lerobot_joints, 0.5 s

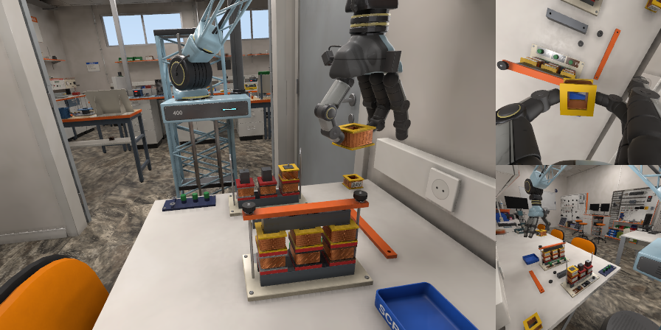R joints -44 48 -28 73 24 70 -94, 752 378 301, -9 -1 -100, -31 95 2, 50, tips 0 -39 165, 30 101 174, 0 34 165, -30 96 176. Torso joints 535. Camera 1231 133 430, -94 7 -34, 9 99 -6
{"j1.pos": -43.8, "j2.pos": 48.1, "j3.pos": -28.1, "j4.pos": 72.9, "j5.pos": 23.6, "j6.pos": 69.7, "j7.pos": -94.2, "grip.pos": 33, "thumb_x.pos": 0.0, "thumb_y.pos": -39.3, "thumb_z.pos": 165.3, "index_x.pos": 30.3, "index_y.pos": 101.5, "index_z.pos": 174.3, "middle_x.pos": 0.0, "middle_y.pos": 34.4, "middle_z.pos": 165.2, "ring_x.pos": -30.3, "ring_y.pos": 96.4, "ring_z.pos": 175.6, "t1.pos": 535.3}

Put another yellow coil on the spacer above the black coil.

{"j1.pos": -46.6, "j2.pos": 32.4, "j3.pos": -24.8, "j4.pos": 99.9, "j5.pos": 13.2, "j6.pos": 56.6, "j7.pos": -121.3, "grip.pos": 23, "thumb_x.pos": 0.0, "thumb_y.pos": -29.1, "thumb_z.pos": 162.3, "index_x.pos": 30.3, "index_y.pos": 107.8, "index_z.pos": 170.6, "middle_x.pos": 0.0, "middle_y.pos": 20.4, "middle_z.pos": 160.2, "ring_x.pos": -30.3, "ring_y.pos": 94.8, "ring_z.pos": 176.5, "t1.pos": 535.2}
